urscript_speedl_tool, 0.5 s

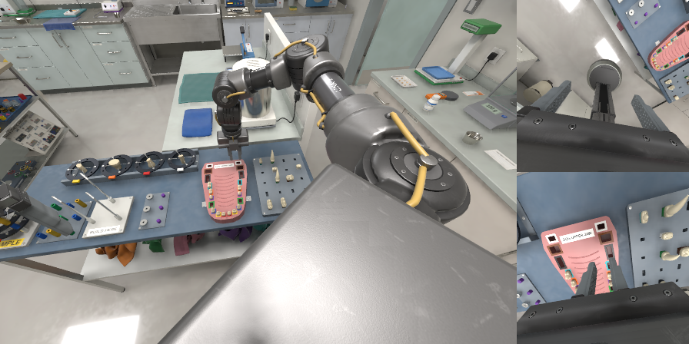R -93 581 540, 0 100 0, 99 0 15, 24. L -310 255 63, 0 100 0, 69 0 73, 110. Base. Head -47 52. Camera 717, 0 78 62, 100 0 0

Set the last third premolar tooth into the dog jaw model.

speedl(in_tool([0.085, 0.184, 0.081, 0.00, 0.00, 0.00]), a=5) # right
rq_move(200) # right
speedl(in_tool([0.000, 0.000, 0.000, 0.00, 0.00, 0.00]), a=5) # left
rq_move(0) # left
set_base([0.000, 0.000, 0.000])
set_head([0.00, 0.00])
